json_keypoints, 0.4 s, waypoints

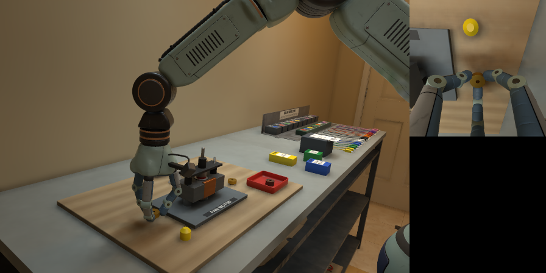R 471 300 46, -1 -1 -100, 46 89 -1, 21, tips 0 -19 146, 16 9 146, -16 9 146. Base. Camera 44 697 353, 59 -77 -24, -78 -62 7
{"arm": {"points": [471.6, 300.5, 166.0, 461.3, 281.4, 46.2, 480.5, 318.1, 45.8], "thumb": [0.0, -18.9, 146.2], "index": [16.2, 9.3, 146.0], "middle": [-16.1, 9.1, 146.0]}, "base": [0.0, 0.0, 0.000]}

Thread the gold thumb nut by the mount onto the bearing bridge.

{"arm": {"points": [470.7, 266.0, 218.0, 473.7, 252.4, 98.1, 467.8, 278.4, 97.9], "thumb": [0.0, -10.8, 142.8], "index": [6.3, 3.5, 141.1], "middle": [-6.0, 3.0, 140.9]}, "base": [0.1, 0.0, 0.000]}
